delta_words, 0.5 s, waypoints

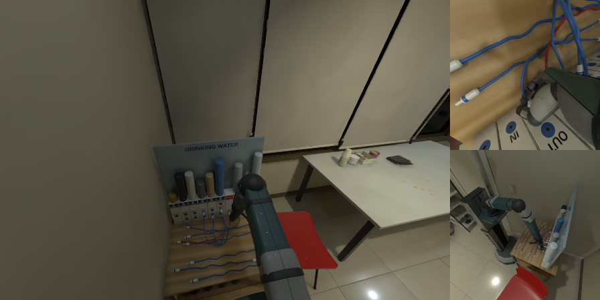R 100 945 633, 49 66 57, -74 66 -14, 0, tips 18 37 106, 19 53 108, 7 44 69. Camera 1775, 0 54 84, 100 0 0

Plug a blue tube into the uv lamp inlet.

R left 3 up 3 away 22 tipaway 0t502514492i503486491m500500495
